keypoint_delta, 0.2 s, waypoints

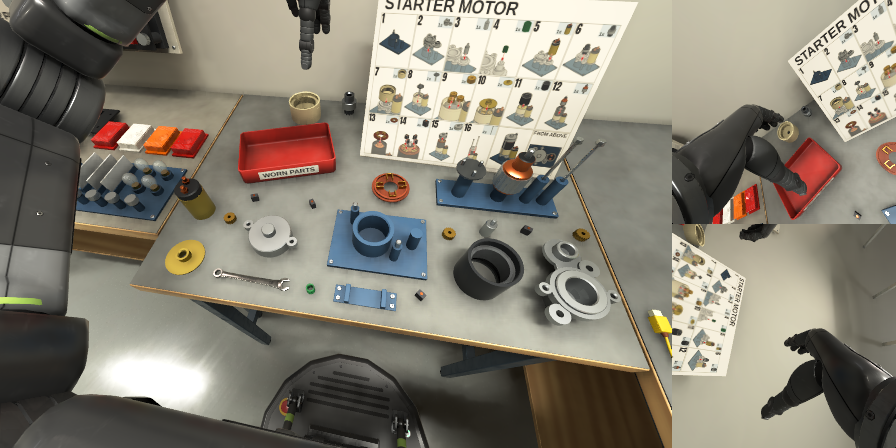R 417 41 304, 37 35 86, -81 -33 49, 96, tips 15 -12 123, 21 106 124, 4 106 125, -13 107 122, -28 104 102. L -38 192 464, 0 100 0, -17 0 -98, 96, tips 15 12 123, 21 -106 124, 4 -106 125, -13 -107 122, -28 -104 102. Base. Camera 1265, -2 84 54, 100 3 0

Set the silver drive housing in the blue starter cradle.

R499514493472567455484570476t500500500 L500500500500500500500500500 B500500500
